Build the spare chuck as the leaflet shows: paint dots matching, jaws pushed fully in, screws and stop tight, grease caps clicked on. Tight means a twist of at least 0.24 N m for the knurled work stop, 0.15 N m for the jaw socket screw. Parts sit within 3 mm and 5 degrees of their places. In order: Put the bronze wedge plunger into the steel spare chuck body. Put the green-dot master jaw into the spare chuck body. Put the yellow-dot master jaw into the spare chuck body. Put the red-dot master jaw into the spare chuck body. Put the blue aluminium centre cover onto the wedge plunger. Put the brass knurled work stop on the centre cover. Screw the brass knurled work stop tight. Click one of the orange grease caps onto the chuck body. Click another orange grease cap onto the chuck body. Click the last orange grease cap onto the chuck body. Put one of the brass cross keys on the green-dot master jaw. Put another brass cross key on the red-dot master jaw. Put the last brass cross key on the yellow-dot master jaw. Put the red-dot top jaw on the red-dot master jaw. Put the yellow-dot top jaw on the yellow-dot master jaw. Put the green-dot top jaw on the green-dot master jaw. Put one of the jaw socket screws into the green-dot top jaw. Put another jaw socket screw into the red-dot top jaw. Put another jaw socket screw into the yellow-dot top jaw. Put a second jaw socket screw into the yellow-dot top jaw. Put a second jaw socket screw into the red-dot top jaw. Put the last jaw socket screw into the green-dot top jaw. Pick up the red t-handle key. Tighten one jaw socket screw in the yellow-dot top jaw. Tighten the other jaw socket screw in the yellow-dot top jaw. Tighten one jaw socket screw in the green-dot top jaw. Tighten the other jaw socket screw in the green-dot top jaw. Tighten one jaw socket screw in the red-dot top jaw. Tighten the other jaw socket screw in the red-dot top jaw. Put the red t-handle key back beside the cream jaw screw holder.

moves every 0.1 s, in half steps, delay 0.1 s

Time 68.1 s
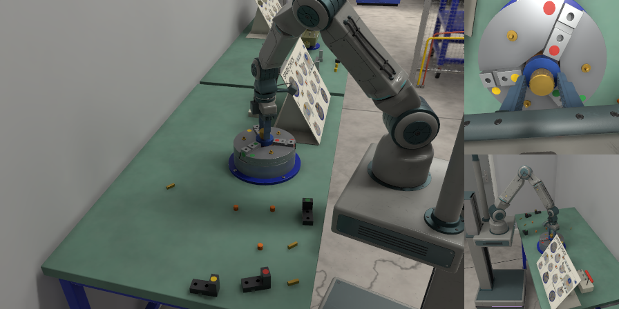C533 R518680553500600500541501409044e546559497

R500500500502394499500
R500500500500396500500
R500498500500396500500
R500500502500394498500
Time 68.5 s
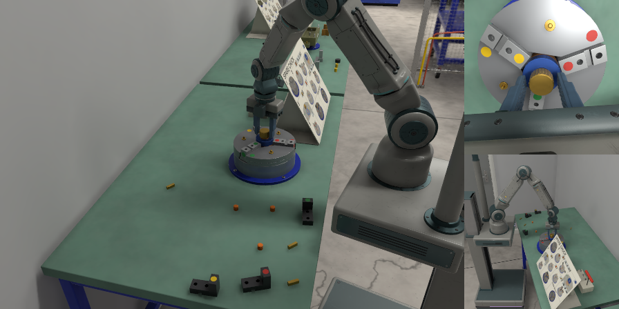C533 R518680553500600501590501456044e550557502

R500500500500394498500
R500500498500396498500
R502500500500396500500
R500500500500394500500e519496523
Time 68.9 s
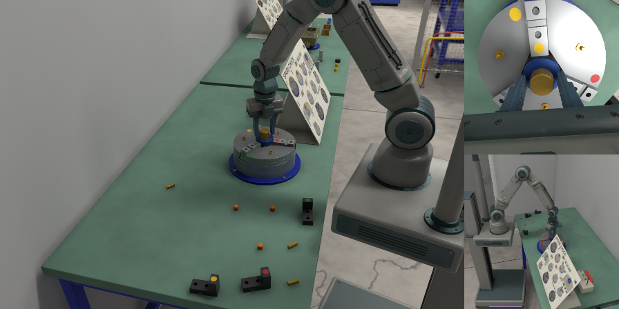C533 R518680553500600501594500534044e556555508

R500500500500394498500
R500500500500396498500
R500500500500396498500
R502500500500394498500
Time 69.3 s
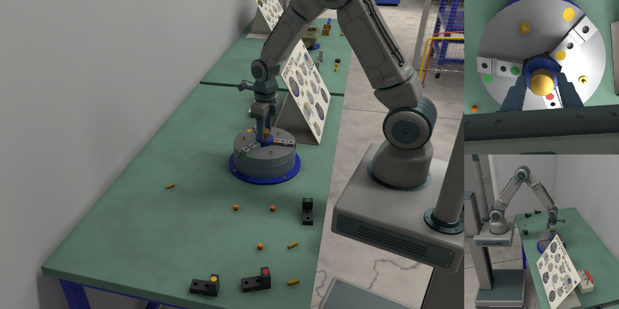C533 R518680553500600501541499591044e560554513

R500500500500394498500
R500500500500396500500
R500500500500396500500
R500500500500396498500
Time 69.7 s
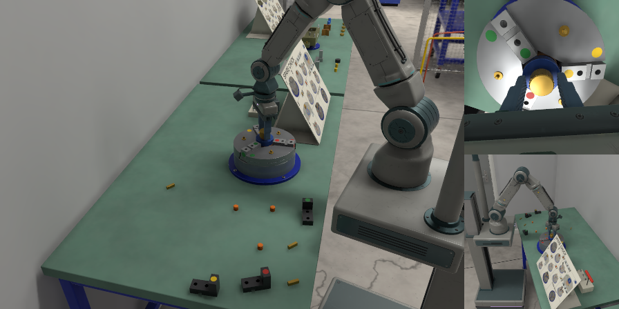C533 R518680553499600501454499589044e565554521

R500500500500394498500
R500500500500394498500
R502500500500396500500
R502500499498396500500
